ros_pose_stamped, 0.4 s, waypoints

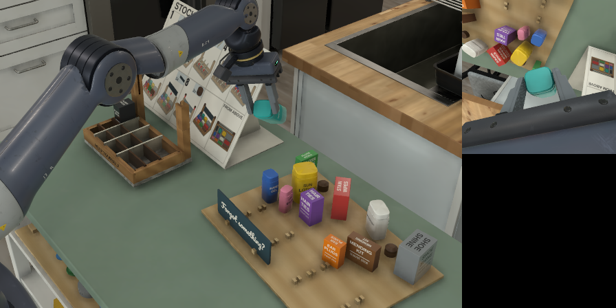R 757 85 233, 21 -16 -97, -48 84 -24, 45. Base. Camera -34 -794 963, 51 63 -59, 78 -62 0
pose: {position: {x: 0.7570, y: 0.0852, z: 0.2325}, orientation: {x: -0.262, y: 0.956, z: -0.104, w: 0.079}}
gripper: {position: 0.0452}
base: {forward: 0.0000, left: 0.0000, turn_left: 0.000}

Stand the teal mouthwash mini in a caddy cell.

pose: {position: {x: 0.7363, y: 0.1924, z: 0.2326}, orientation: {x: 0.027, y: 0.995, z: 0.056, w: 0.083}}
gripper: {position: 0.0428}
base: {forward: 0.0000, left: -0.0001, turn_left: 0.000}
